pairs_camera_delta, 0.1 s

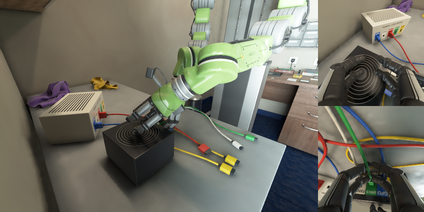R 5 73 525, -38 91 16, 68 39 -62, 0, tips 18 -8 146, 18 8 147, -18 8 143, -18 -9 143. L -62 38 423, -74 49 46, 28 -40 88, 28, tips 19 22 147, 18 -22 146, -18 -24 146, -18 19 146. Base. Camera 325, -2 -91 -41

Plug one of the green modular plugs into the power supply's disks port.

R: position x=-6 y=+3 z=-6 rotation rx=-0.2 ry=+0.2 rz=+0.1 thumb thumb_x=+0 thumb_y=+0 thumb_z=+0 index index_x=+0 index_y=+0 index_z=+0 middle middle_x=+0 middle_y=-16 middle_z=-8 ring ring_x=+0 ring_y=+16 ring_z=-8 | L: position x=+2 y=+11 z=+7 rotation rx=+0.2 ry=+0.6 rz=-0.7 grip=+1 thumb thumb_x=+0 thumb_y=+0 thumb_z=+0 index index_x=+0 index_y=+0 index_z=+0 middle middle_x=+0 middle_y=-3 middle_z=+2 ring ring_x=+0 ring_y=+4 ring_z=+1 | base forward=+0 left=+0 turn_left=+0.0
